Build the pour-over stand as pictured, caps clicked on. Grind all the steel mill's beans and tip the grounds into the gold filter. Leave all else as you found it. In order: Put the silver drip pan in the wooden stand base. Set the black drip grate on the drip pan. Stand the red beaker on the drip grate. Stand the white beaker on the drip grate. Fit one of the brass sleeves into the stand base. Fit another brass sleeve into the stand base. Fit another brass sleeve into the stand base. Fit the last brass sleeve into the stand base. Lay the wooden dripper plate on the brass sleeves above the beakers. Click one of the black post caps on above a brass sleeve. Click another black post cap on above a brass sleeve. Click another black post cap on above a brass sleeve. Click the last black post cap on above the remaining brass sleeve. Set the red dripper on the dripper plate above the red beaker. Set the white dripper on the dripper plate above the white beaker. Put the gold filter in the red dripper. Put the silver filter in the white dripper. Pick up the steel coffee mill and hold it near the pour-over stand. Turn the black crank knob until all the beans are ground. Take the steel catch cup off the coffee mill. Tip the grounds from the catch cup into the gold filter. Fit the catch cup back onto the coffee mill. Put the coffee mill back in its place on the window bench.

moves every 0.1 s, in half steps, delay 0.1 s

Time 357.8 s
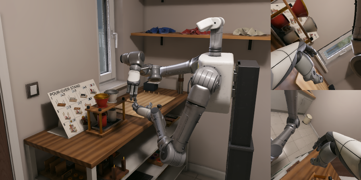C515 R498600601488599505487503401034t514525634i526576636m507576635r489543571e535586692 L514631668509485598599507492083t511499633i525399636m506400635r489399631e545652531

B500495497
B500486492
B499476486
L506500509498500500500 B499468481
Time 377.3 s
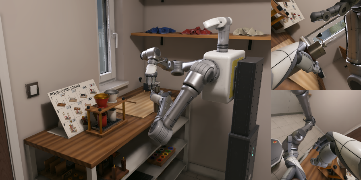C515 R524602652502600504473505404034t514525634i526576636m507576635r489543571e577586731 L537619690527486595596505473000t519456620i522454600m506463595r490465587e530636551

Lt509457476m500490461 B491573528
Lt509460479m500490463 B491574528
Lt509457477m500492462 B491573528
Lt508460479m500493462 B491573528
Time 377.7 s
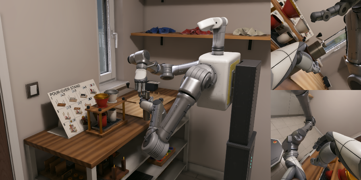C515 R507602615501600505481505402034t514525634i526576636m507576635r489543571e553586699 L517619654519486597598505481000t519456620i522454600m506463595r490465587e521636515

Lt509457477m500490461 B491571527
Lt509460479m500490463 B491570526
Lt509457477m500492462 B492568526
Lt509460479i500499456m500493462 B492565525
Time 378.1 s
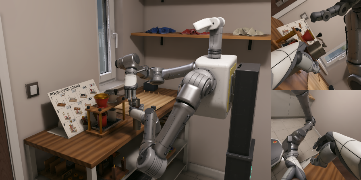C515 R494602578501600505488505401034t514525634i526576636m507576635r489543571e533586665 L500619618512486598599505489000t519456620i522454600m506463595r490465587e515636480

Lt509457477m500490461 B493562524
Lt509460479m500490463 B493560523
Lt509457476m500492462 B493556521
Lt509460479i499499456m500493462 B494552519
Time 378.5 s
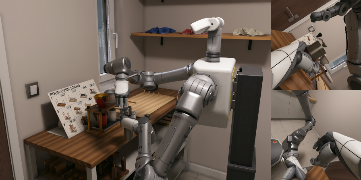C515 R485602550501600505494505400034t514525634i526576636m507576635r489543571e521586643 L489619590506486599600505495000t519456620i522454600m506463595r490465587e513636457

Lt509457477m500490461 B495548518
Lt508460479m500490463 B495542516
Lt509457477m500492462 B495538514
Lt509460479 B496532512
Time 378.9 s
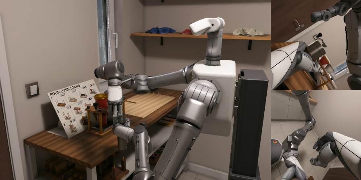C515 R479602525501600505499505400034t514525634i526576636m507576635r489543571e510586619 L481619565501486599600505500000t519456620i522454600m506463595r490465587e512636433

Lt509457477m500490461 B498527511
Lt509460479m500490463 B498521509
Lt509457476m499492462 B498516506
Lt509460479 B499510503
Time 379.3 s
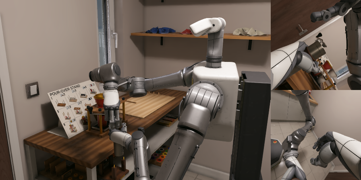C515 R477602511500600505502505400034t514525634i526576636m507576635r489543571e504587604 L477619551498486599600505503000t519456620i522454600m506463595r490465587e512637419

Lt509457477m500490461
Lt508460479m500490463
Lt509457477i498499456m500492463
Lt509460479m500493462
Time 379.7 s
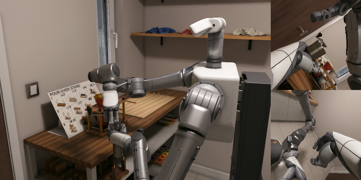C515 R476602510500600505503505400034t514525634i526576636m507576635r489543571e503587601 L477619550497486599600505503000t519456620i522454600m506463595r490465587e512637416

Lt509457477m500490461
Lt509460479m500490463
Lt509457477m500492462
Lt509460479m500493462
